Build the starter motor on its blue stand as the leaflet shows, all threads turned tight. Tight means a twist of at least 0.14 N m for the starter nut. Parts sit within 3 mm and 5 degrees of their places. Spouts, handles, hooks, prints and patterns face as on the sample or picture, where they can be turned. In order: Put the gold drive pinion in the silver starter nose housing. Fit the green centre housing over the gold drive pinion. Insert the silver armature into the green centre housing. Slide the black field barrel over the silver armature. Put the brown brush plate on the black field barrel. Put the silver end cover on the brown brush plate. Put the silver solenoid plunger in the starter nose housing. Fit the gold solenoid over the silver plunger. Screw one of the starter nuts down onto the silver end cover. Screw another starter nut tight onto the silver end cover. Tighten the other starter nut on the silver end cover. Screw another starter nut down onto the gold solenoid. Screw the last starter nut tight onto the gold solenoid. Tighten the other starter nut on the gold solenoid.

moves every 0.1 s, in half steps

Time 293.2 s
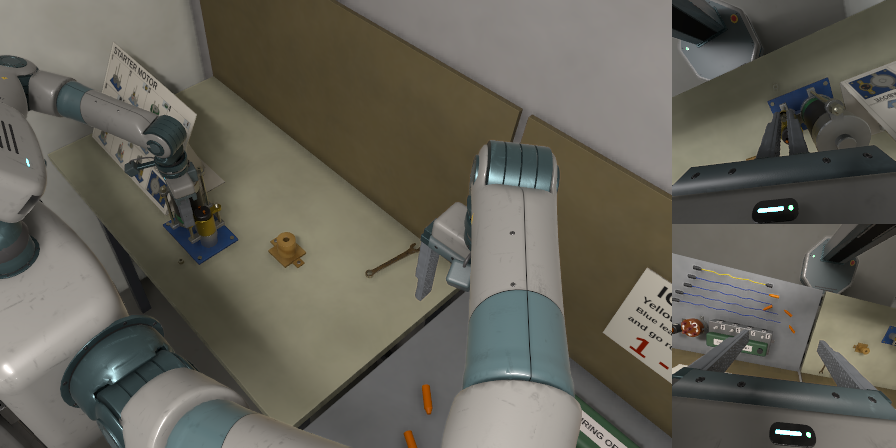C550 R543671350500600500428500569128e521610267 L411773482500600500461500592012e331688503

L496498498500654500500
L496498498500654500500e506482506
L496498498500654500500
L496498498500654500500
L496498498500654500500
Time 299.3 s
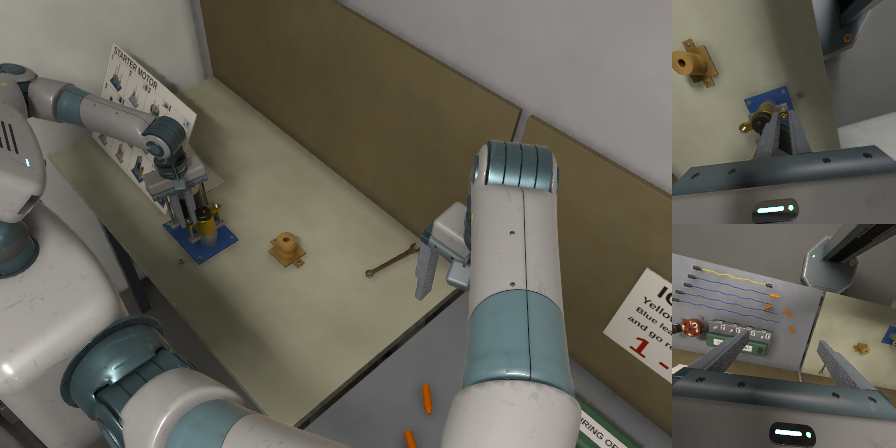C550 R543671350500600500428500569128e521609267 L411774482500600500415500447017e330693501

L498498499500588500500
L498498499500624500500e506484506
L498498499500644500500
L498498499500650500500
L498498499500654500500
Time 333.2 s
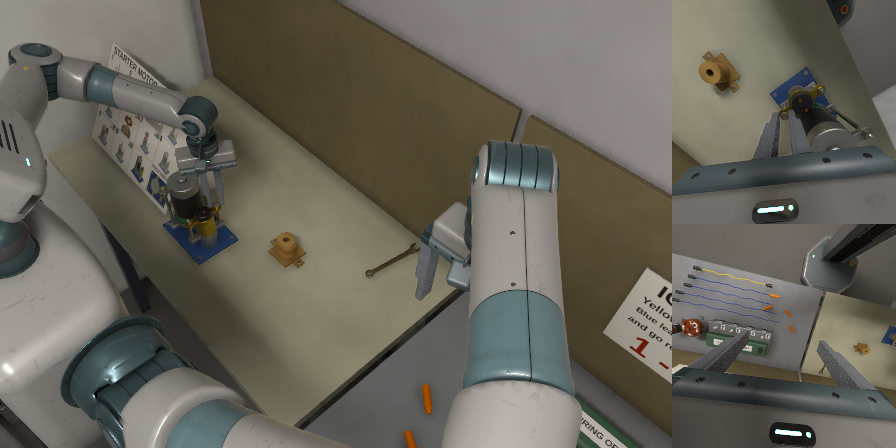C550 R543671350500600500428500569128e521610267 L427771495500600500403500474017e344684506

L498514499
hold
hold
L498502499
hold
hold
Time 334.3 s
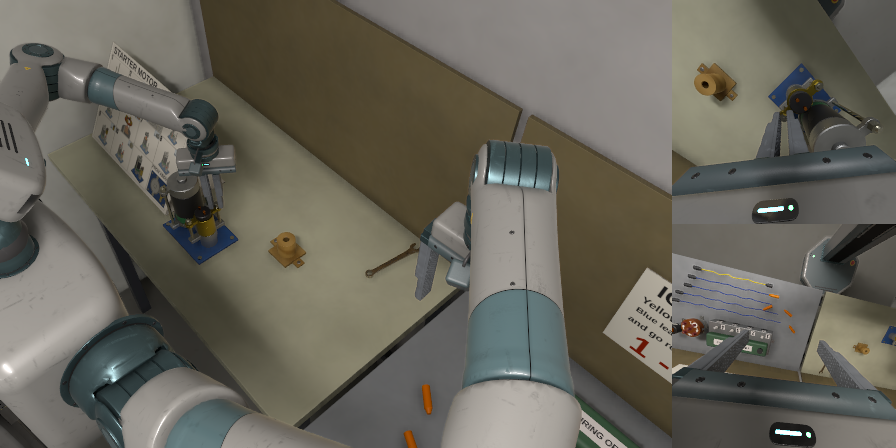C550 R543671350500600500428500569128e521609267 L426773495500600500400500498012e345684506

L498498499500652500500e507482504
L498498499500654500500
L499498497500654500500
L499498497500654500500
L499498497499654502500e512484504
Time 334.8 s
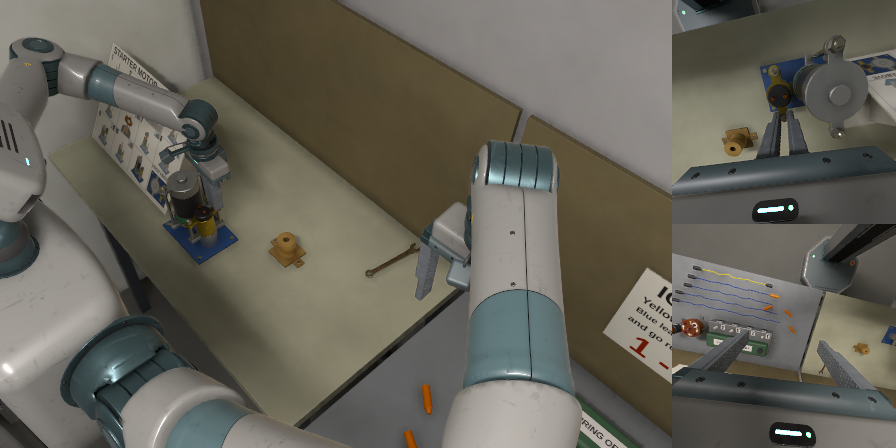C550 R543671350500600500428500569128e521609267 L426773495500600500445500583012e346681507

L499498497499654502500
L499498497499654502500
L499498497500654500500
L499498497500654500500e510484503
L499498497500654500500
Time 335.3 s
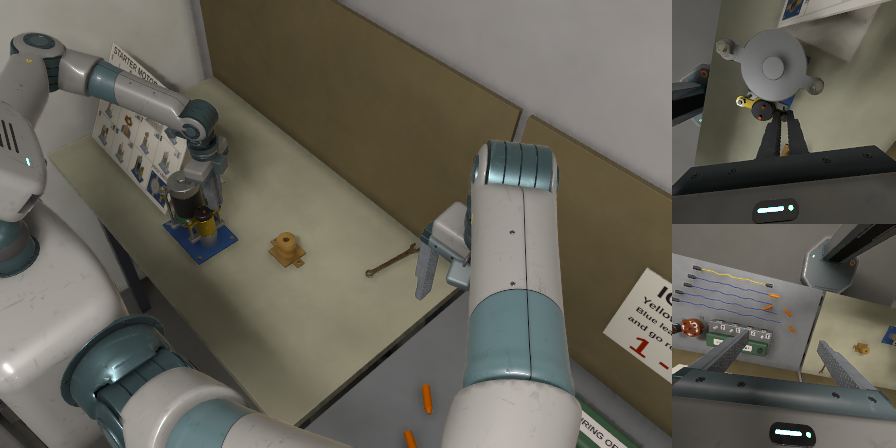C550 R543671350500600500428500569128e521609267 L426773495500600500541500591012e347679507

L499498497500654500500
L499498497500654500500
L499498497500654500500e508486502
L499498497499654502500
L499498497499654502500
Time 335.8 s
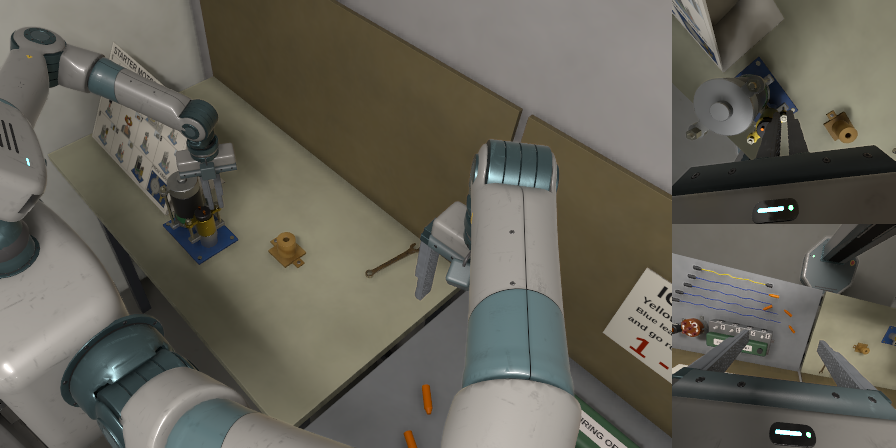C550 R543671350500600500428500569128e521609267 L426773495500600501599500514012e348676508

L499498497499654502500
L499498497500654500500e508486502
L499498497500654500500
L498498499500654500500
L498498499500654500500e508484502
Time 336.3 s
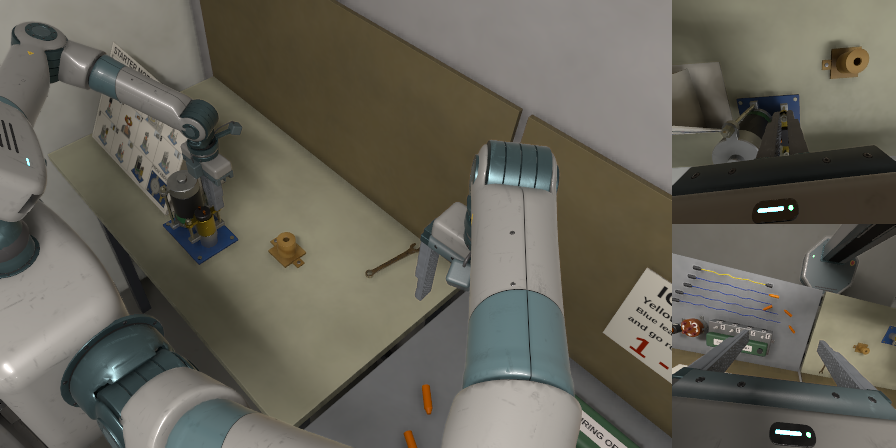C550 R543671350500600500428500569128e521609267 L427773495500600500572500431012e349674508

L498498499500646500500
L498498499500608500500
L498498499500566500500
hold
hold
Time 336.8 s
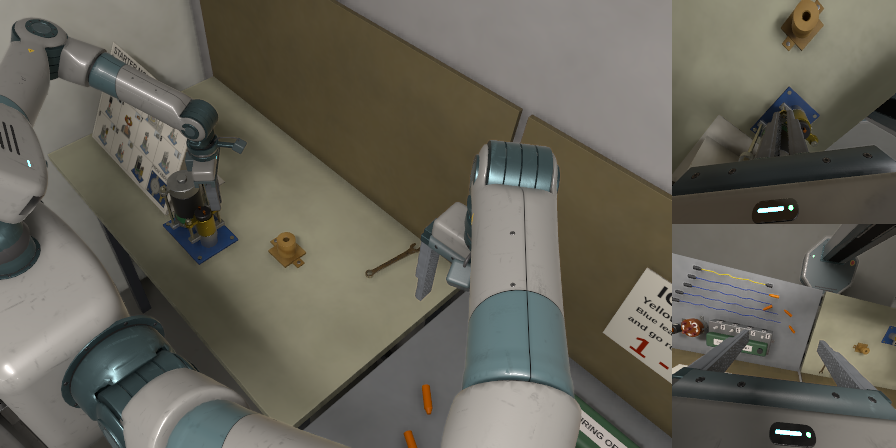C550 R543671350500600500428500569128e521610267 L427773495500600500504500400012e349672508

hold
hold
L498490499500500500510
L498484499500492500505
L498482499500454500500
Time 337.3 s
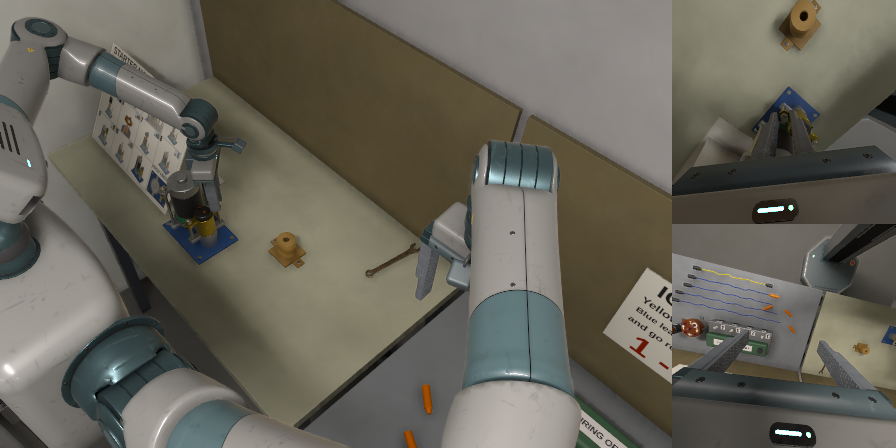C550 R543671350500600500428500569128e521610267 L427773495500600500503500400017e349671508

L499488497500412500500
L499494497500376500500e504504500
L498498499500356500500
L498498499500350500500
L498498499500346500500
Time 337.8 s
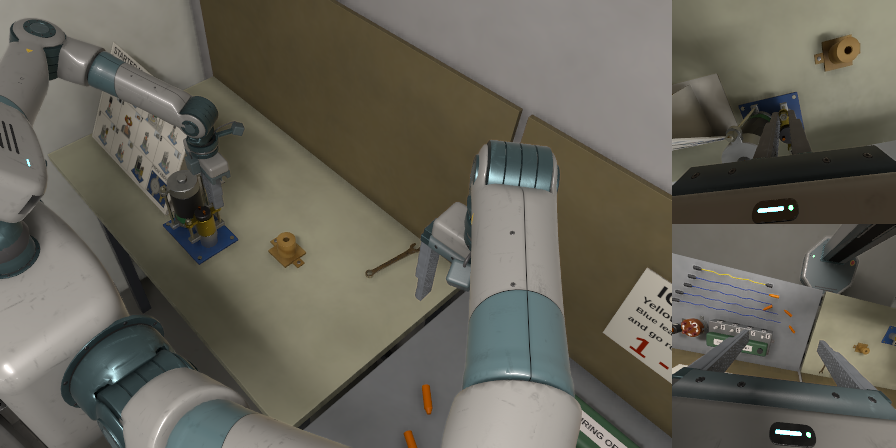C550 R543671350500600500428500569128e521610267 L427771495500600500561500420017e349672508

L498498499500346500500
L496500498500346500500e498514499
L498498499500346500500
L498498499500346500500
L498498499500346500500e503510499
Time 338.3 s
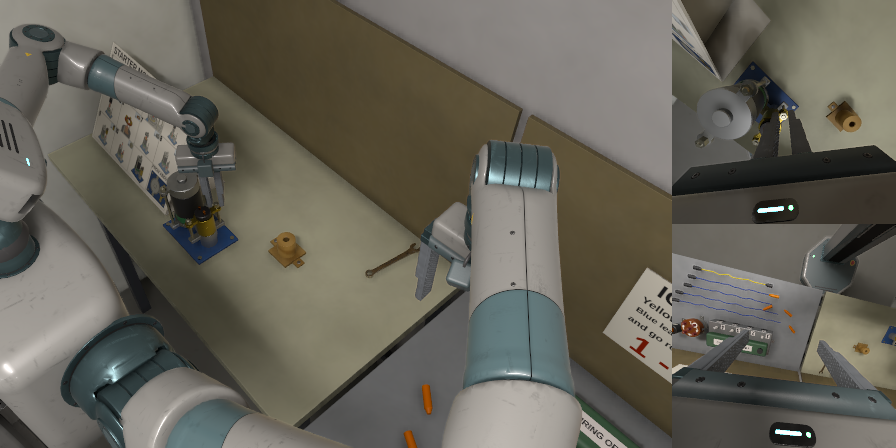C550 R543671350500600500428500569128e521609267 L427771495500600500598500519017e348675508

L498500499500346500500
L498498499500346500500
L498498499500346500500
L496498498500346500500e498510499
L496500498502346501500
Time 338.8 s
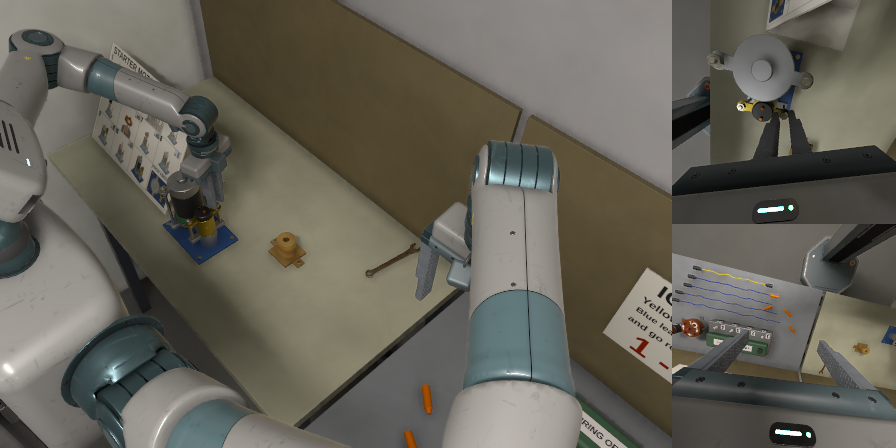C550 R543671350500600500428500569128e521610267 L427771495500600500546500589017e346678507

L498498499502346501500
L498498499500346500500
L498498499500346500500e501514498
L498498499500346500500
L498498499500346500500
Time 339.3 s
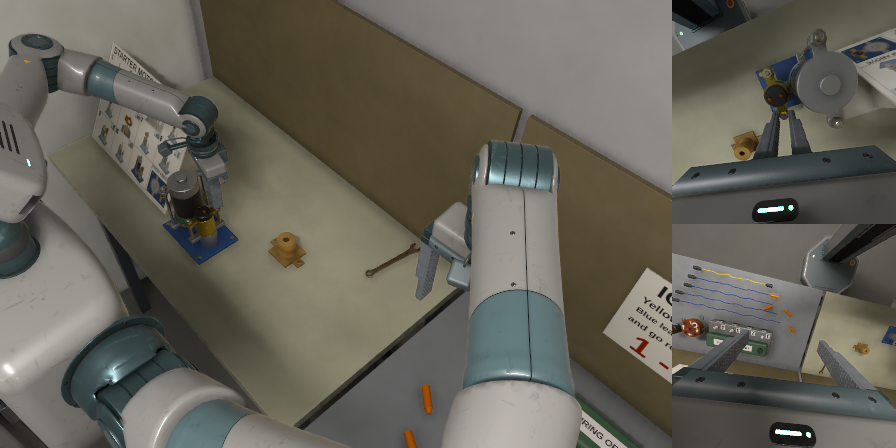C550 R543671350500600500428500569128e521610267 L427771495500600500449500586017e346680507

L499500497501346498500e496514498
L498500499501346498500
L498498499501346498500
L498498499500346500500e501514498
L498500499500354500500
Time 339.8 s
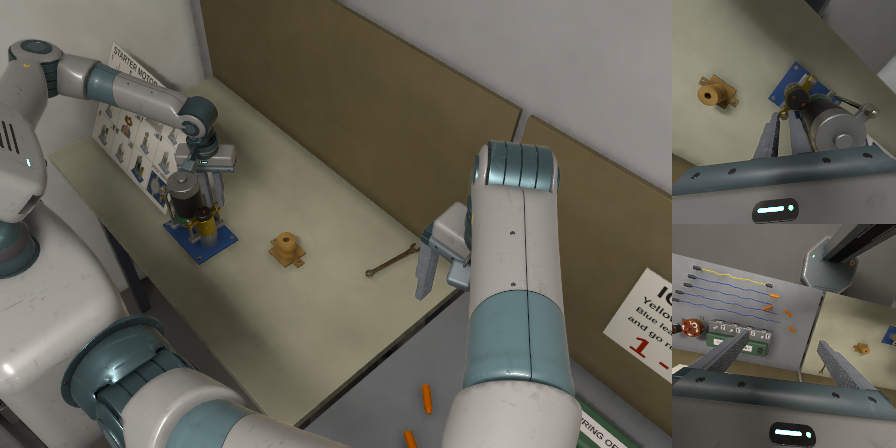C550 R543671350500600500428500569128e521610267 L427771495500600500400500493017e345683507

L498506499500392500500
L498514499500434500500
L498514499
hold
hold
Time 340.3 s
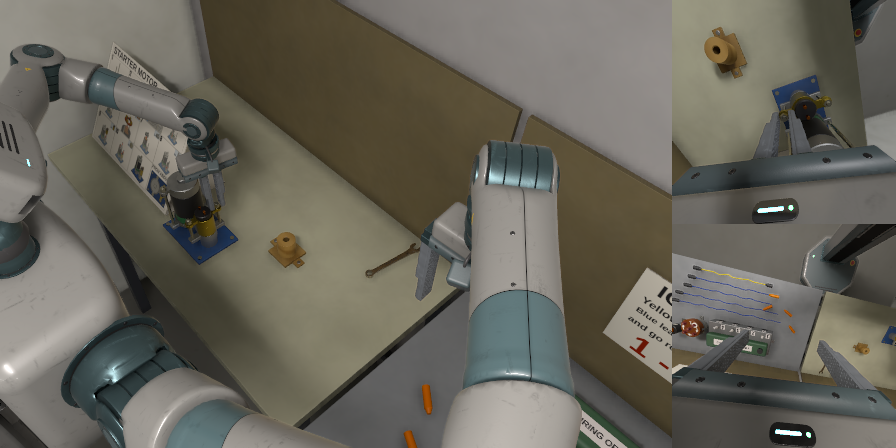C550 R543671350500600500428500569128e521610267 L427773495500600500415500448017e345685506

hold
hold
L499498497500546500483
L499498497500590500500e505488503
L499498497500628500500
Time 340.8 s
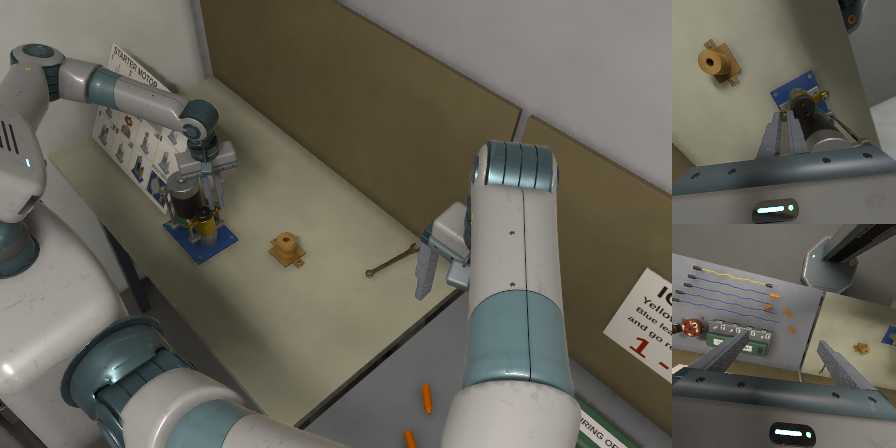C550 R543671350500600500428500569128e521610267 L427773495500600500405500470012e345685506

L499498497498646499500
L499498497498652499500e507482504
L499498497498654499500
L499498497498652499500
L499498497500652500500
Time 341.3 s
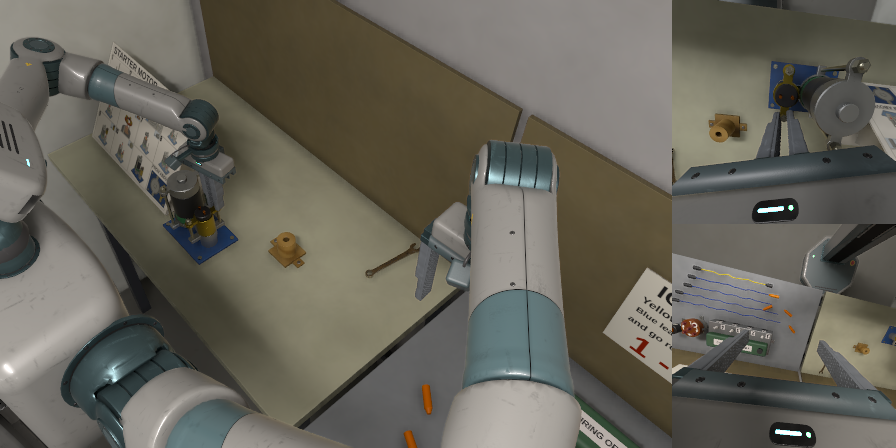C550 R543671350500600500428500569128e521610267 L426773495500600500422500563012e346682507

L499498497500654500500e510486503
L499498497500654500500
L499498497498654499500
L499498497498654499500e510482503
L499498497500654500500
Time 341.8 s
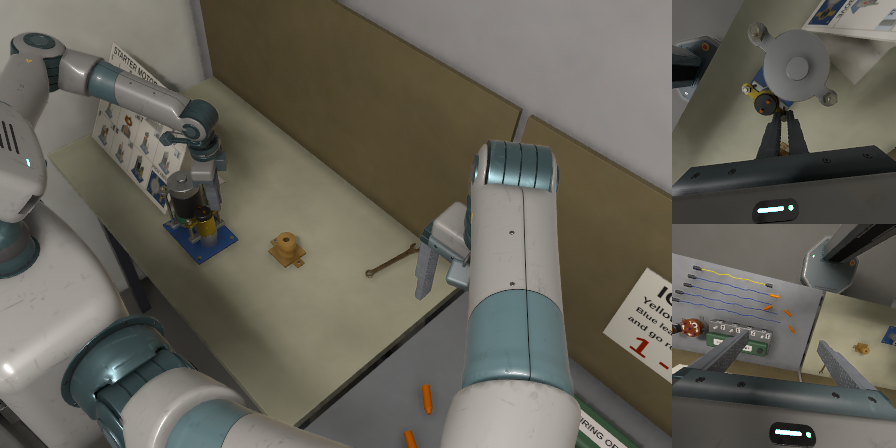C550 R543671350500600500428500569128e521610267 L426774495500600500511500599012e347679507

L499498497500654500500
L499498497500654500500
L499498497499654502500
L499498497499654502500e510486503
L499498497499652502500
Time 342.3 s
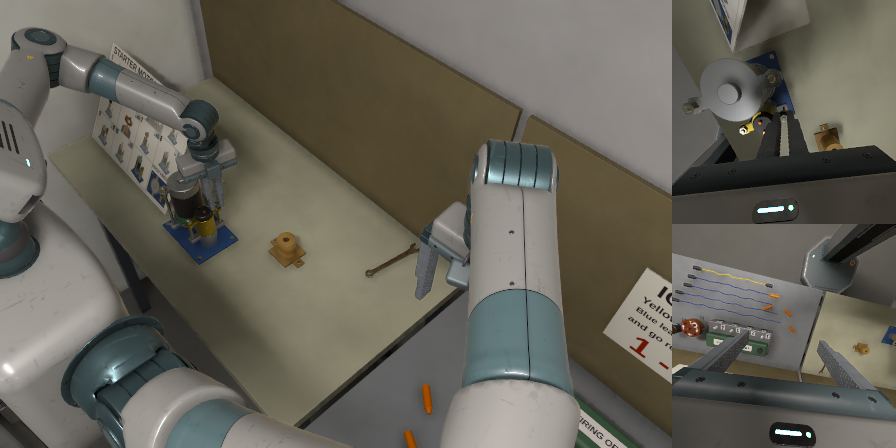C550 R543671350500600500428500569128e521610267 L426774495500600500590500544012e348677508

L499498497500652500500
L499498497500652500500e512482502
L499498497500654500500
L499498497500654500500
L499498497500654500500
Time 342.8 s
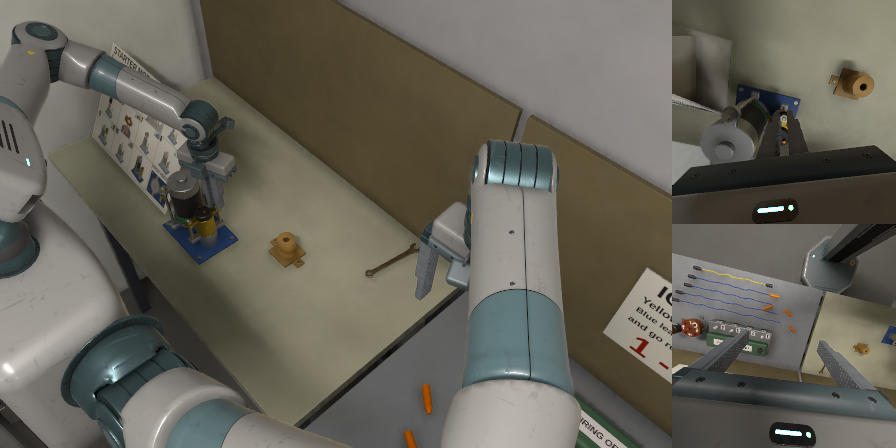C550 R543671350500600500428500569128e521610267 L427774495500600500585500448012e349674508

L499498497500654500500
L499498497500654500500e515486501
L499498497500646500500
L498498499500610500500
hold
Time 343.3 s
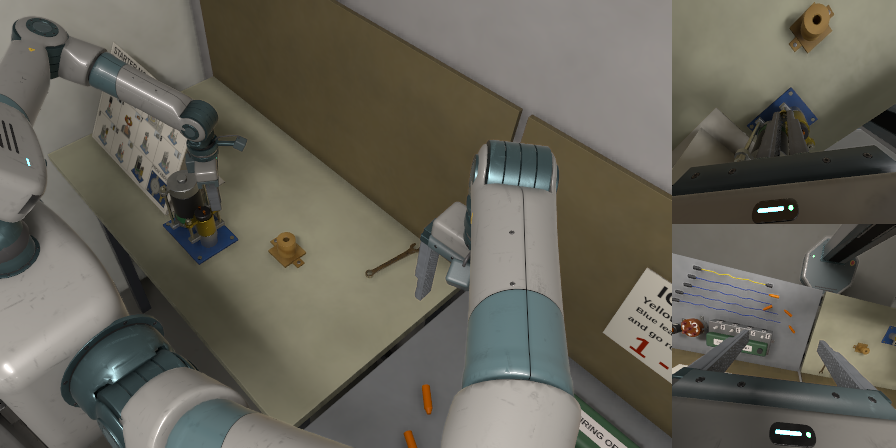C550 R543671350500600500428500569128e521610267 L427774495500600500511500401012e350671508

hold
hold
hold
hold
L499490497500500500510
L499482497500494500505
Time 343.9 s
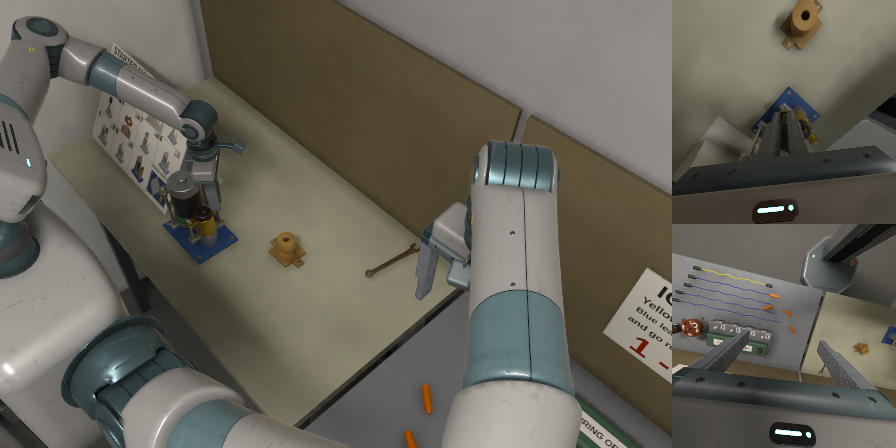C550 R543671350500600500428500569128e521610267 L427774495500600500504500400012e350671508

L499480497500456500500
L498486499500412500500
L496494498500376500500e500504500
L496498500500356500500
L498498499500350500500
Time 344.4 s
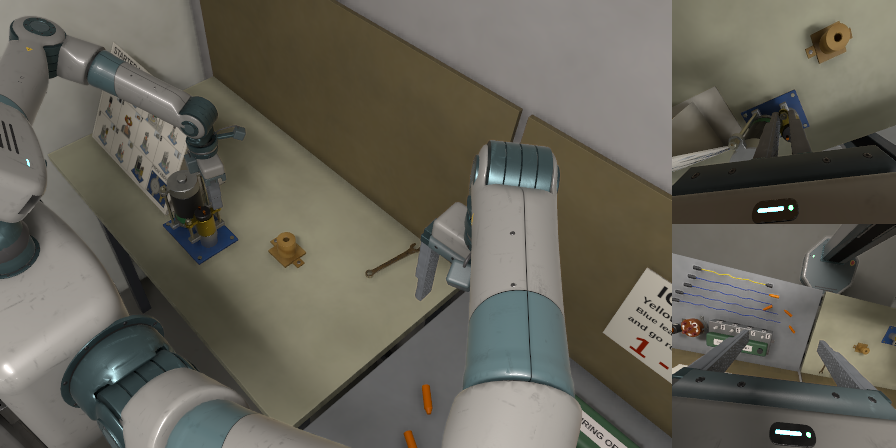C550 R543671350500600500428500569128e521609267 L427771495500600500553500415017e349671508

L498498499500346500500
L498498499500346500500e503514499
L498498499500346500500
L498500499500346500500
L498500499500346500500e503512499
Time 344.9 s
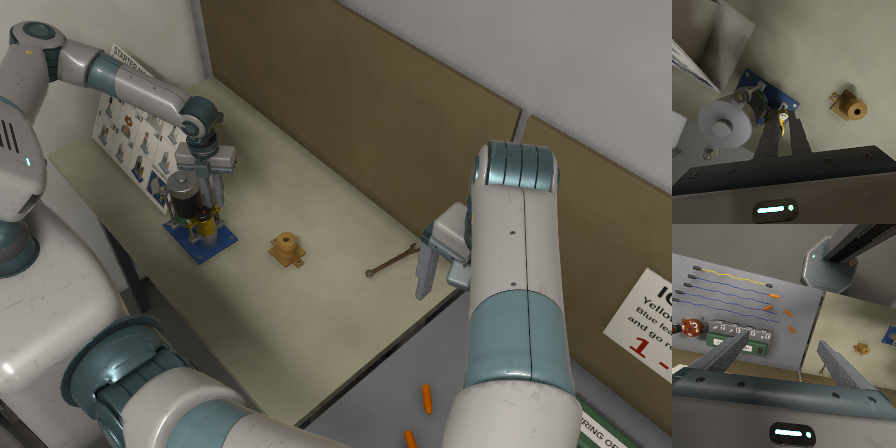C550 R543671350500600500428500569128e521609267 L427771495500600500600500500017e348674508

L498498499500346500500
L496498498500346500500
L496498498500346500500
L498498499500346500500e498512499
L498498499500346500500
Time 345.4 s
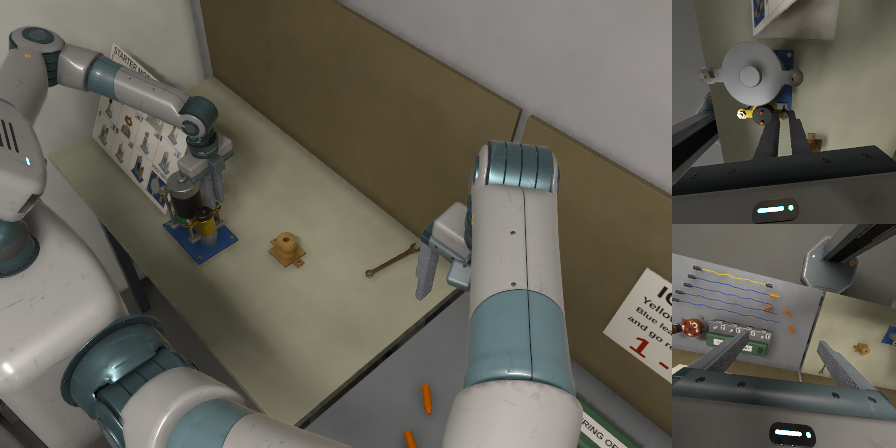C550 R543671350500600500428500569128e521609267 L427771495500600500554500584017e347676508

L498500499500346500500
L498500499500346500500e498512499
L498498499500346500500
L498498499500346500500
L499498497500346500500e503510499
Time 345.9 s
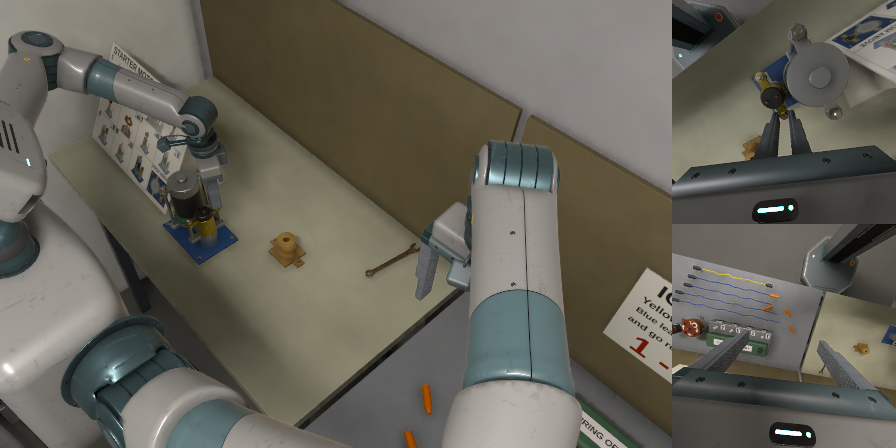C550 R543671350500600500428500569128e521610267 L427771495500600500457500590017e346678507

L499498497500346500500
L498498499500346500500
L498500499500346500500
L498500499500346500500e501514498
L498498499500346500500
